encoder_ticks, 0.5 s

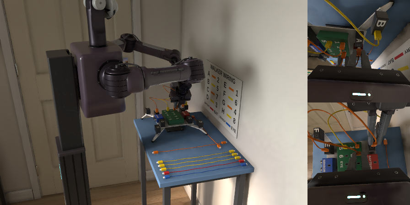R joints 92 4 -110 77 -38 9 87, 511 177 120, 8 53 -84, 99 -15 0, 12. L joints 93 43 -113 70 -58 40 25, 564 215 119, -9 -54 -84, 99 -15 -1, 12. Torso joints 749. Base. Camera -182 -1215 789, 34 86 -38, 93 -37 -2
3093,2088,794,2928,1620,2146,3040,12,3112,2541,765,2845,1383,2500,2330,12,749,0,0,2048

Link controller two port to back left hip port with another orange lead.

3086,2083,777,2927,1638,2141,3043,0,3097,2540,766,2845,1396,2492,2332,0,749,0,0,2048
